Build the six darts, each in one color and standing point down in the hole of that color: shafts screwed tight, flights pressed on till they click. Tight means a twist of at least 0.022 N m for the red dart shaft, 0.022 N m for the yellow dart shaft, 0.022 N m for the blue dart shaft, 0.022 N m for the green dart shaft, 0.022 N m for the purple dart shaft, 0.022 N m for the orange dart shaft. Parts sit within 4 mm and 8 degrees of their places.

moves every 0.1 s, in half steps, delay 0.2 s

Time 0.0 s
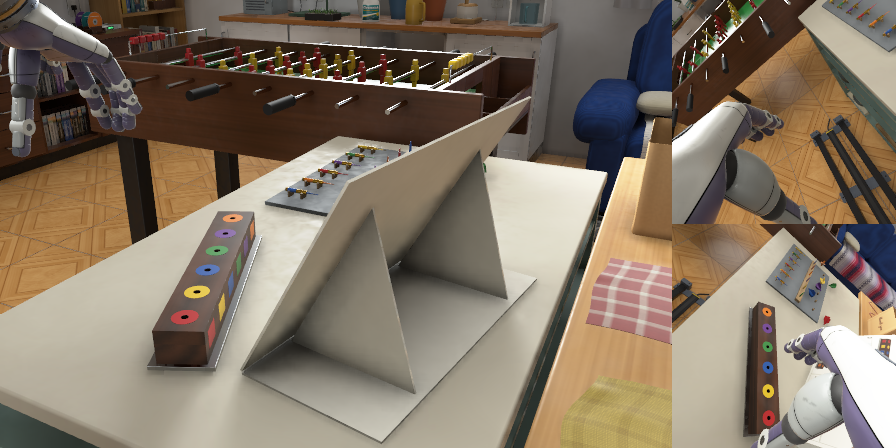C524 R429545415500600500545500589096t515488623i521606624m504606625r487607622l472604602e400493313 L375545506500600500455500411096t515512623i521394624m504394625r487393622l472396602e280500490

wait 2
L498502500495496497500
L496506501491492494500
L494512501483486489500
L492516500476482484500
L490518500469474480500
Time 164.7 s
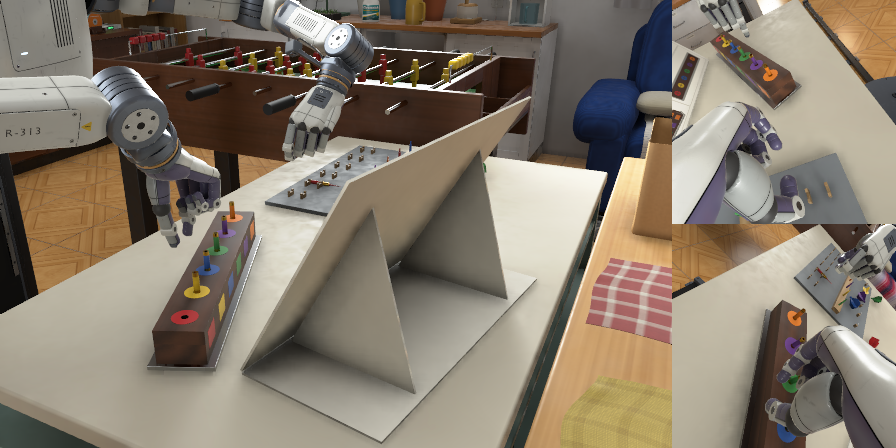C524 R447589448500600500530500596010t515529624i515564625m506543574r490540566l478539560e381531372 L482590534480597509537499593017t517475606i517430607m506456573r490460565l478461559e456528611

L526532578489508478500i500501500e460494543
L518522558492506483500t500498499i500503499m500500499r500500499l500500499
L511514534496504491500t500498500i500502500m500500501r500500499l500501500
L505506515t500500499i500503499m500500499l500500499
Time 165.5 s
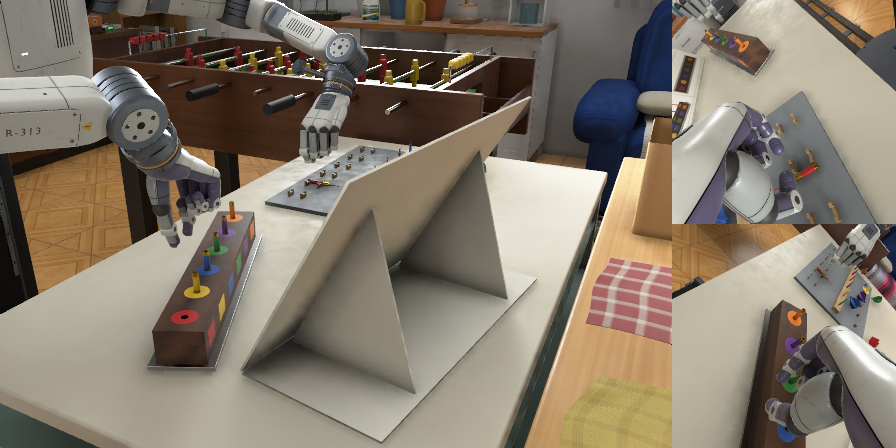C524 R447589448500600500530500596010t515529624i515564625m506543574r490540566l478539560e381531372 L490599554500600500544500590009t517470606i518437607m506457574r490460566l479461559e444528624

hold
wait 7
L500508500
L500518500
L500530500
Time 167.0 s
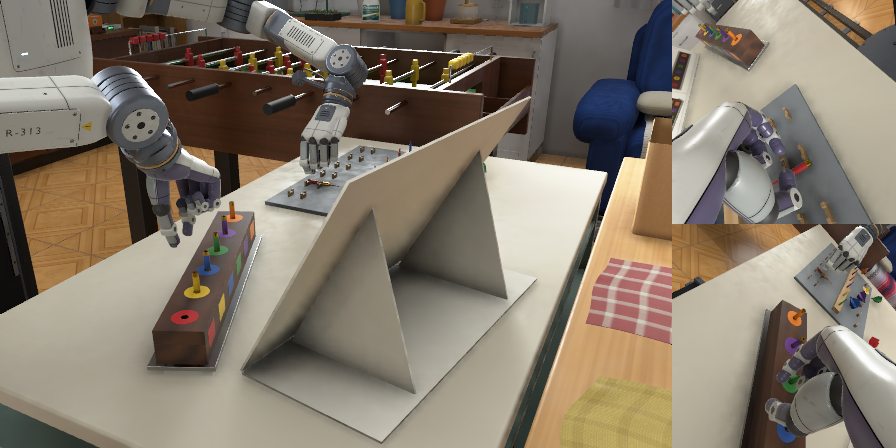C524 R447589448500600500530500596010t515529624i515564625m506543574r490540566l478539560e381531372 L490605554500600500544500590008t518469606i518437608m506457574r490460566l478461560e445530623

L500522500
L500514500
hold
L500504500
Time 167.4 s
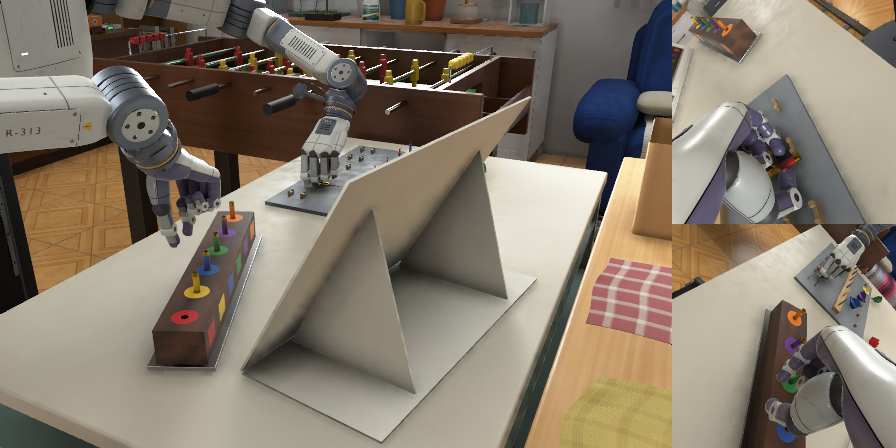C524 R447589448500600500530500596010t515529624i515564625m506543574r490540566l478539560e381531372 L490611554500600500544500590008t518469606i518437608m506457574r490460566l478461560e446533621

Li500499500
L500504502
hold
Lt500495501i500504501
hold
Lt500496500
Lt500499500i501505500
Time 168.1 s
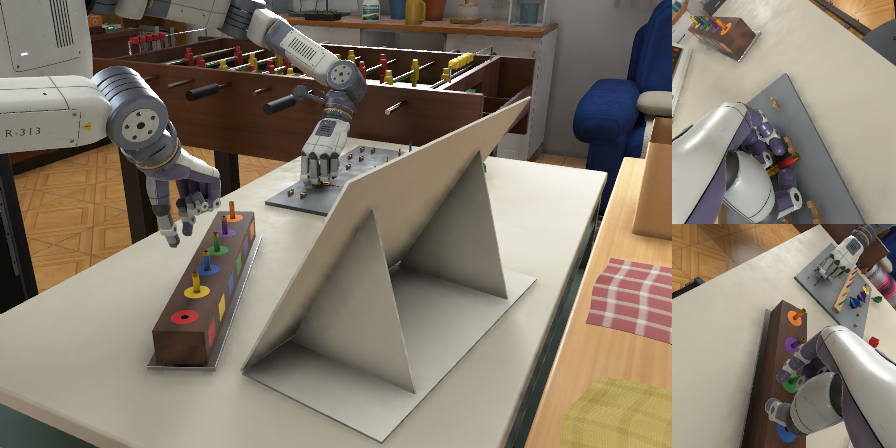C524 R447589448500600500530500596010t515529624i515564625m506543574r490540566l478539560e381531372 L490611554500600500544500590007t518468606i518437607m506457575r490460566l478461560e446533621

Lt500503499i501505500
hold
Li500505500
Li500505500
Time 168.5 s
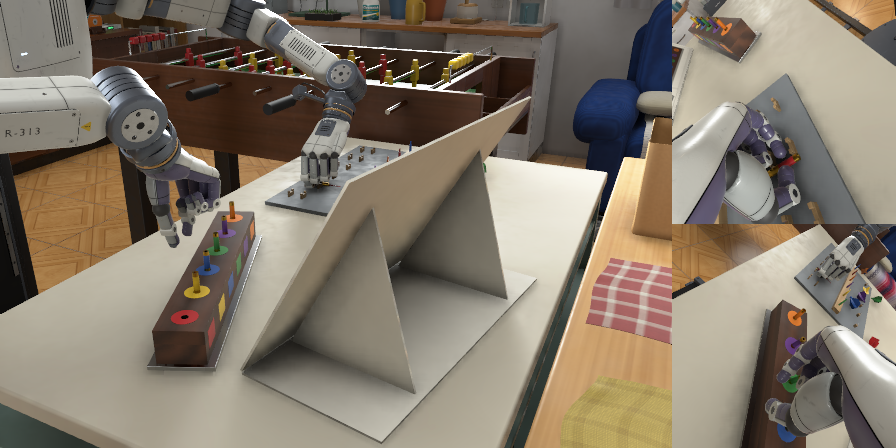C524 R447589448500600500530500596010t515529624i515564625m506543574r490540566l478539560e381531372 L490611554500600500544500590002t518466607i519441608m506457575r490460566l478461560e446533621

Li500505500
Li501505500
Lt500498500i500502499m500500499r500500499l500500499
Lt501495499i501503498m500500497r500500497l501500497
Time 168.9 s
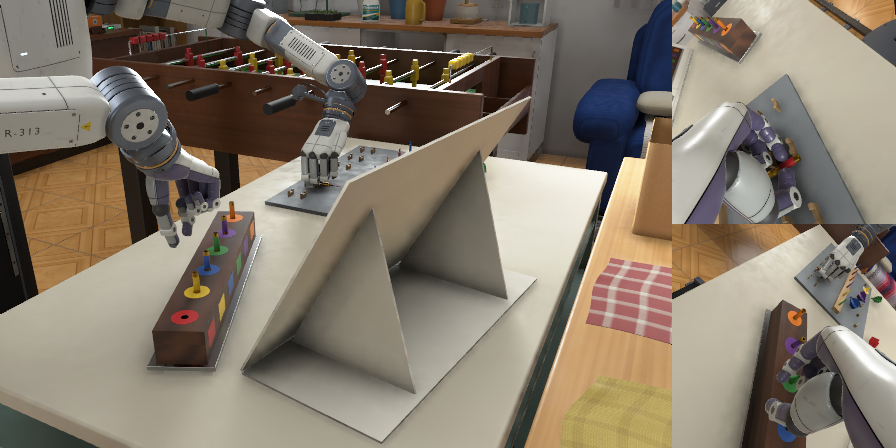C524 R447589448500600500530500596010t515529624i515564625m506543574r490540566l478539560e381531372 L490611554500600500544500590003t518468606i519445608m506457575r490460566l478461560e446533621

Lt500495499i500503498
Lm500500497r500500497
Lm500500497r500500497l501500497
L500498502t500497499i500504499m500500497r500500497
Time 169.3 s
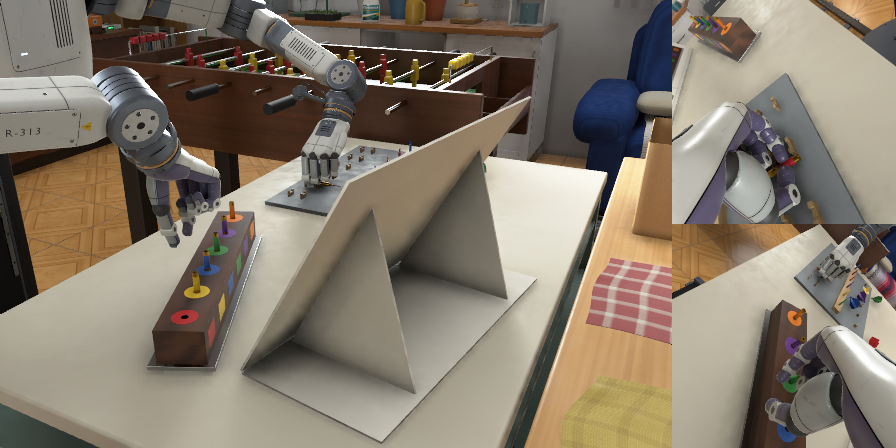C524 R447589448500600500530500596010t515529624i515564625m506543574r490540566l478539560e381531372 L490611554500600500544500590000t518466606i519447607m506457572r490460564l479461558e446533621

L500492502i501504499m500500497r500500497
L500484502m500500497r500500497l500499498
L500478500
L500476498t501496498i501505497m500500497r500499498
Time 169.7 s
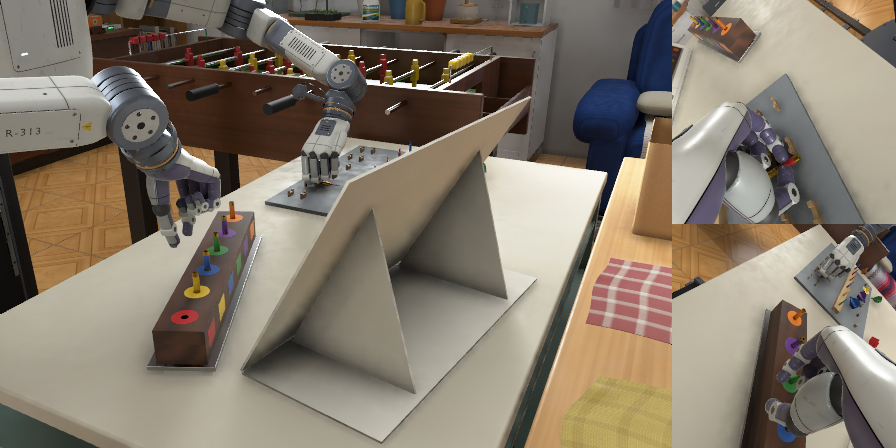C524 R447589448500600500530500596010t515529624i515564625m506543574r490540566l478539560e381531372 L490611554500600500544500590000t517465606i519447608m507456569r490460561l479461555e445533621

L500476498m500499498l500499499
L500480500e502486502
L500486500
L500492500t500496499m500500499r499499499
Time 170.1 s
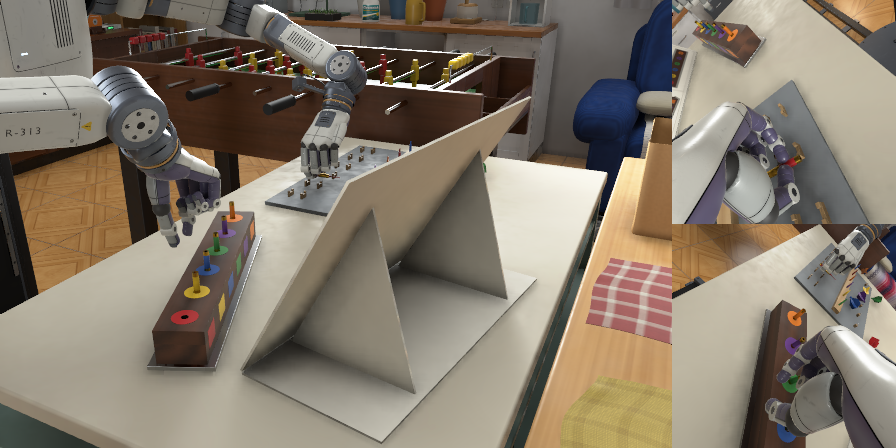C524 R447589448500600500530500596010t515529624i515564625m506543574r490540566l478539560e381531372 L490606554500600500544500590000t518465606i520447608m507456565r490460559l479460553e445531622

hold
hold
hold
L502500508
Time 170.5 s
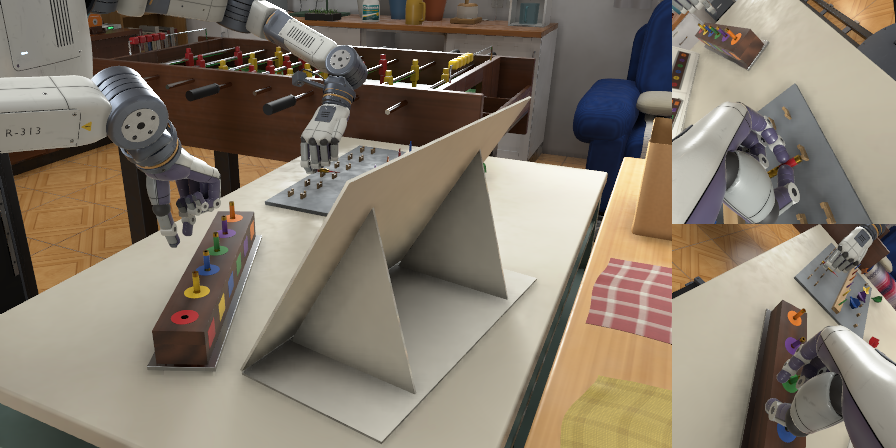C524 R447589448500600500530500596010t515529624i515564625m506543574r490540566l478539560e381531372 L490604554500600500544500590000t518465606i520447608m507456564r490459558l479459553e445530623

L505498515
L510496527
L514496536
L515496542500498502500
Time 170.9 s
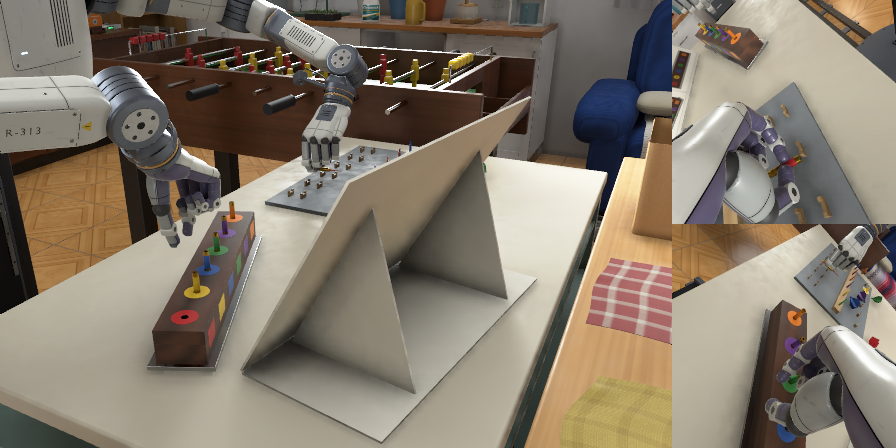C524 R447589448500600500530500596010t515529624i515564625m506543574r490540566l478539560e381531372 L491604556500600500544500590000t518465606i520447608m507456564r490459558l479459553e445530623

L514496540
L513496532
L508498521
L504498511
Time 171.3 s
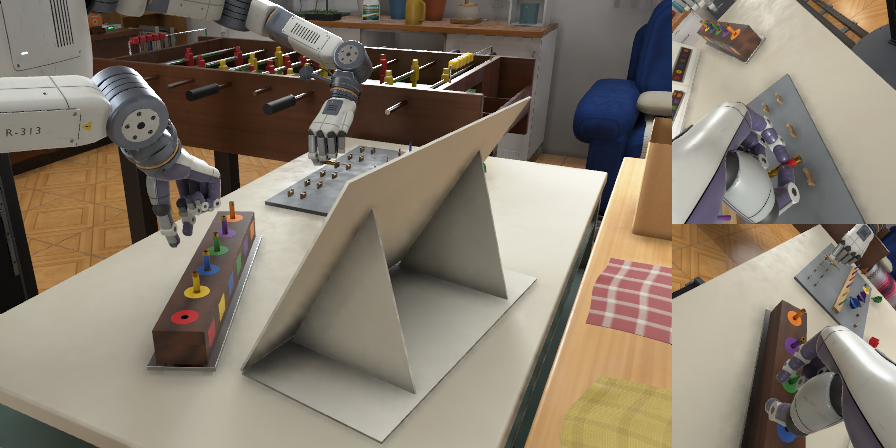C524 R447589448500600500530500596010t515529624i515564625m506543574r490540566l478539560e381531372 L493603564499600500543500590000t518465606i520447608m507456564r490459558l479459553e443529624

hold
hold
hold
L500506500
L500510500
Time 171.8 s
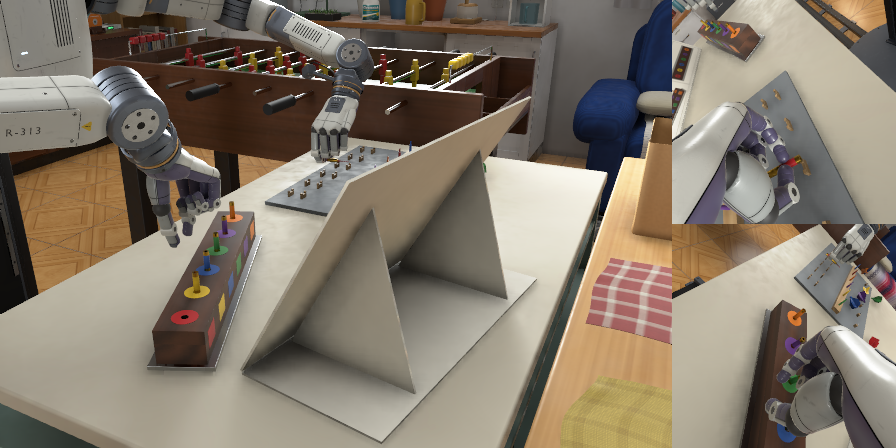C524 R447589448500600500530500596010t515529624i515564625m506543574r490540566l478539560e381531372 L494603566499600500543500590000t518465606i520447608m507456564r490459558l479459553e443529625

L500516500
L500518498500500498500
L498516498
L500514500
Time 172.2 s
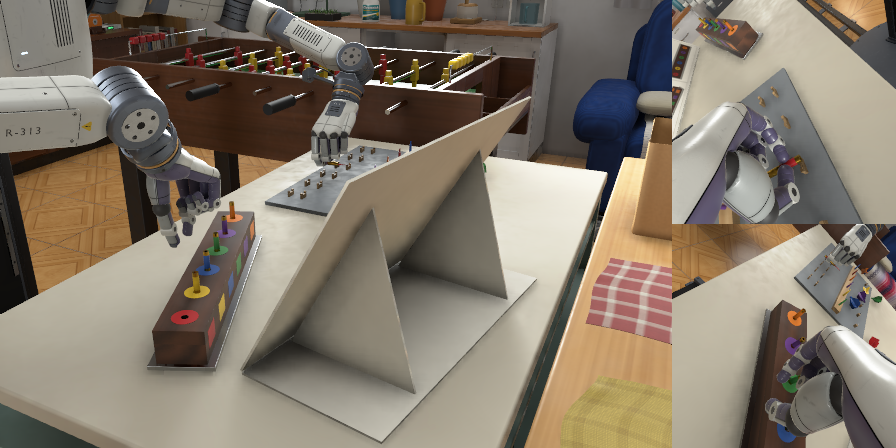C524 R447589448500600500530500596010t515529624i515564625m506543574r490540566l478539560e381531372 L494605566499600500543500590000t518465606i520447608m507456564r490459558l479459553e443530624

L500512500
L500510500
L500508500
L500506500
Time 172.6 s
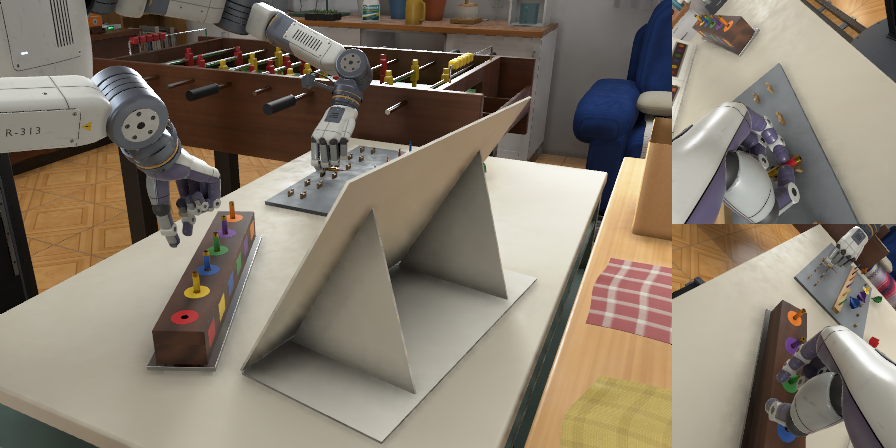C524 R447589448500600500530500596010t515529624i515564625m506543574r490540566l478539560e381531372 L494608566500600500543500590000t518465606i520447608m507456564r490459558l479459553e443531624

L500504500
hold
hold
Lt500498499i500503498
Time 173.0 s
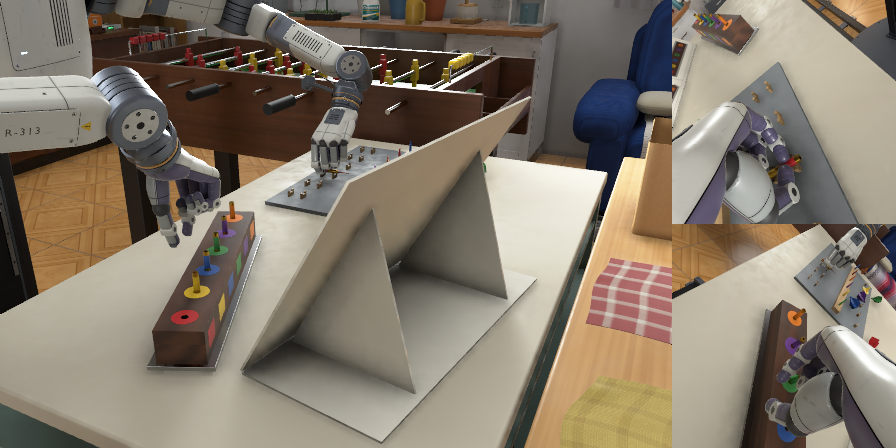C524 R447589448500600500530500596010t515529624i515564625m506543574r490540566l478539560e381531372 L494609566500600500543500590000t518465606i520447608m507456564r490459558l479459553e443531624

Lt499500500i500501500
Lt500502500i500498500
Lt500505501i500496500
Lt500508500i499488500m500500503r500500502l500500502
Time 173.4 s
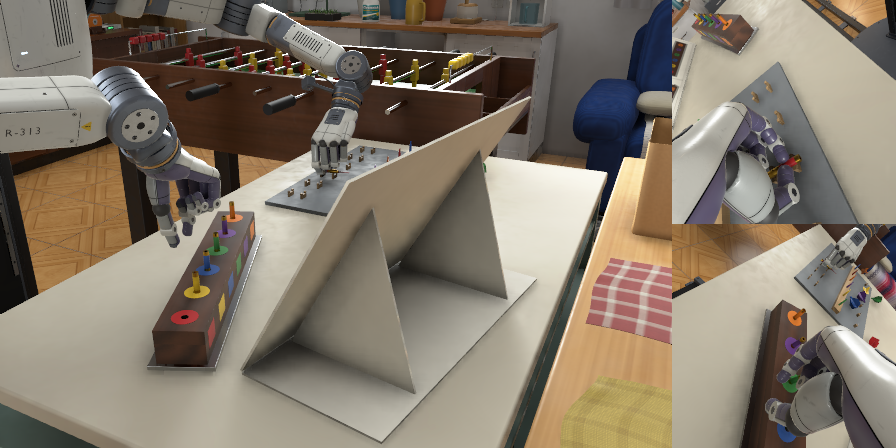C524 R447589448500600500530500596010t515529624i515564625m506543574r490540566l478539560e381531372 L494609566500600500543500590000t517465606i519447608m507456564r490459558l479459553e443531624

Lt500506501i498487500m500501506l500500503
Lt500500499i498489500m500501507r500501506l500501503
Lt500497500i499498500m500500506l500500503
Li500502500m500500504r500501505l500500502
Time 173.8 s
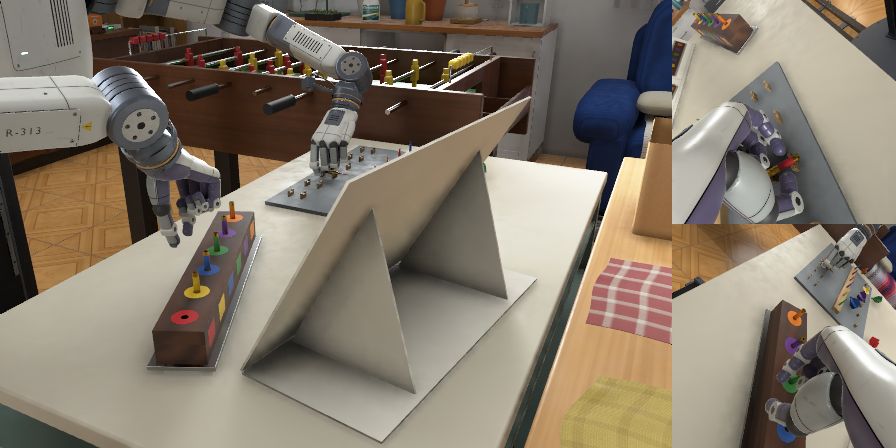C524 R447589448500600500530500596010t515529624i515564625m506543574r490540566l478539560e381531372 L494609566500600500543500590012t517473607i518436608m507456568r490459560l478459555e443531624

Lt500499500r500500502l500500502
Li500502500m500500502r500500502
L500500500
L500496500l501500501
L500492500
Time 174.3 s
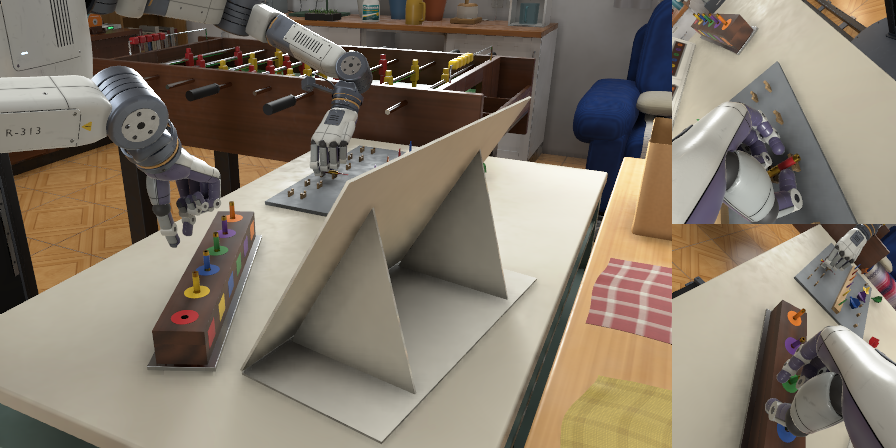C524 R447589448500600500530500596010t515529624i515564625m506543574r490540566l478539560e381531372 L494609566500600500543500590008t517469606i518436608m507457574r490460565l478460558e443531624

L500482500l501501501
L500470500
L500458500
L500448500l500501501e498476509
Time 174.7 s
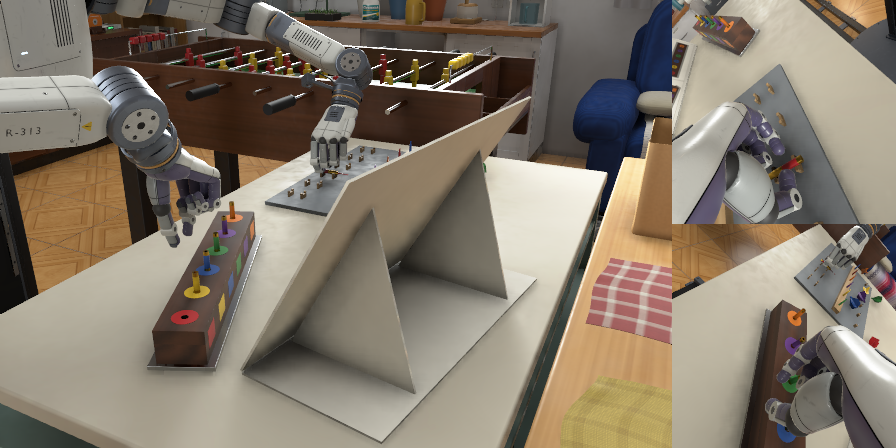C524 R447589448500600500530500596010t515529624i515564625m506543574r490540566l478539560e381531372 L494607566500600500543500590008t517469606i518436608m507457574r490460566l479460559e443531624

L500448500
L500458500
L500474500
hold
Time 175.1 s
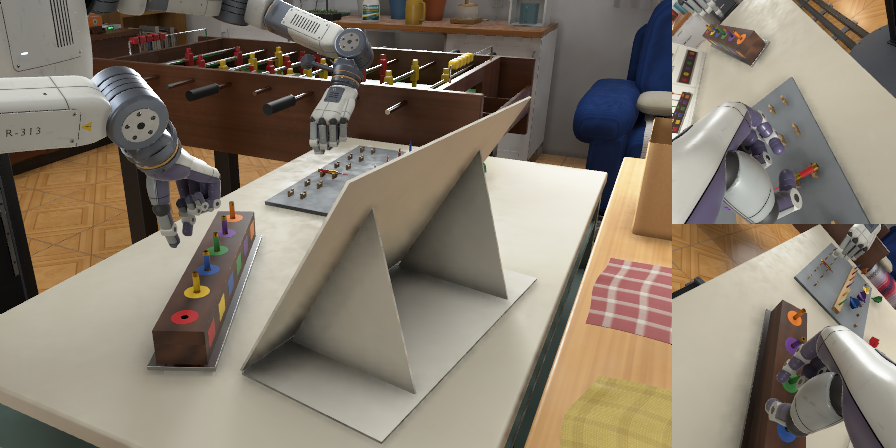C524 R447589448500600500530500596010t515529624i515564625m506543574r490540566l478539560e381531372 L494596566501600500543500590008t517470606i518436608m507457574r490460566l479461560e442526626

hold
hold
L500486500
L500468500
L500444500500498500500
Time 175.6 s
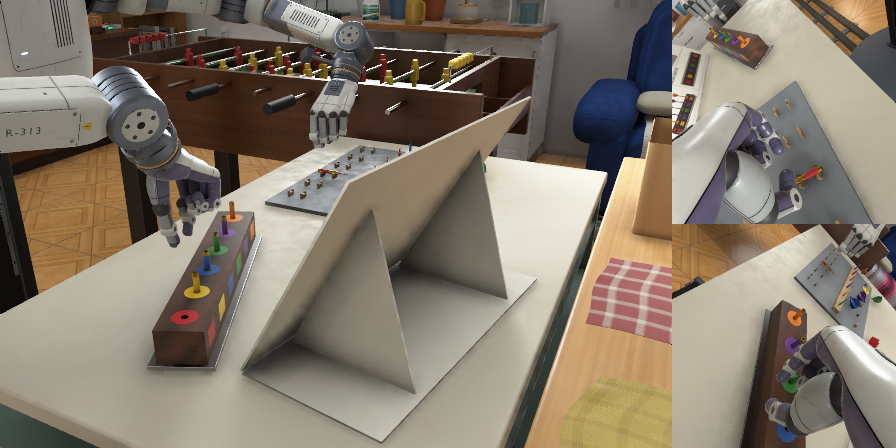C524 R447589448500600500530500596010t515529624i515564625m506543574r490540566l478539560e381531372 L494594566500600500543500590008t517470606i518436608m507457574r490460566l478461560e441526627

L500426500
L500416500
L500422500
L502438500
